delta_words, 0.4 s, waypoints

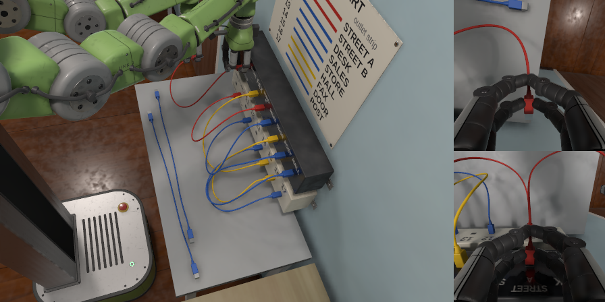R 86 686 733, -1 100 -1, -28 1 96, 0, tips 19 -2 146, 18 7 146, -18 12 146, -18 -11 146. L -50 800 886, 0 100 1, -37 -1 93, 0, tips 19 2 146, 18 -7 146, -18 -12 145, -18 11 146. Base. Camera 925, 8 84 54, 100 -10 0

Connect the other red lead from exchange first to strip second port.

R right 10 up 1 away 3 tipaway 0 open 1t500531477i500458467m500457470r500542469 L right 1 down 1 away 1 tipaway 0t500469478i500543466m500542470r500457469 B500500500
